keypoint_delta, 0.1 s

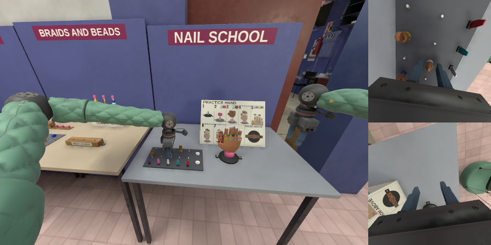R 513 340 521, 0 100 0, -11 0 -99, 53. L -79 487 595, 0 100 0, -9 0 -100, 34. Camera 522, 0 44 90, 100 0 0

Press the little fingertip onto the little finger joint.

R500500500 L500511500500500500500499500
